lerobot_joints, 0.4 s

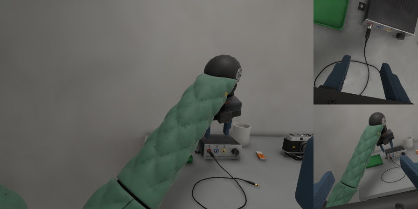R joints 53 36 -35 104 122 -57 138, 781 -66 329, 0 100 -7, 100 0 -5, 110. L joints 56 -19 32 92 122 106 -132, 892 398 158, 18 35 -92, 98 1 19, 50. Torso joints 581. Camera 675 -92 356, 4 98 -22, 100 -3 3
{"right_j1.pos": 53.1, "right_j2.pos": 36.5, "right_j3.pos": -34.7, "right_j4.pos": 104.0, "right_j5.pos": 121.7, "right_j6.pos": -56.9, "right_j7.pos": 137.8, "right_grip.pos": 100, "left_j1.pos": 56.1, "left_j2.pos": -19.4, "left_j3.pos": 32.4, "left_j4.pos": 91.7, "left_j5.pos": 121.5, "left_j6.pos": 106.0, "left_j7.pos": -132.2, "left_grip.pos": 46, "t1.pos": 581.1}

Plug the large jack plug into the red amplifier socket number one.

{"done": true}
